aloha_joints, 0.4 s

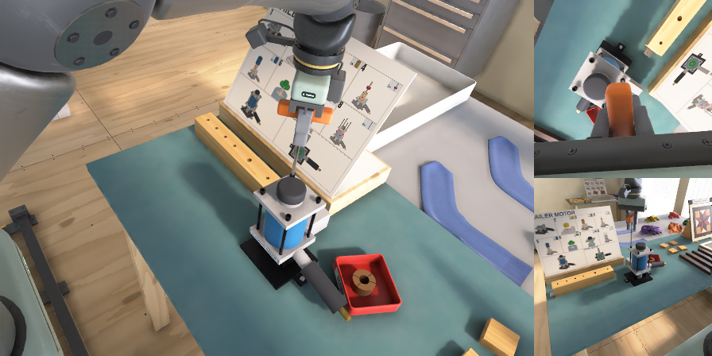R joints 42 37 58 93 -33 70 -107, 570 -22 1098, 0 0 -100, 77 64 0, 19. Torso joints 574. Camera 200 -342 1474, 49 51 -71, 78 -62 9
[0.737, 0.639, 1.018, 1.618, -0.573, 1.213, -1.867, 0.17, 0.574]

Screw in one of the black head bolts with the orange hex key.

[0.731, 0.645, 1.010, 1.623, -0.576, 1.203, -1.857, 0.00, 0.575]
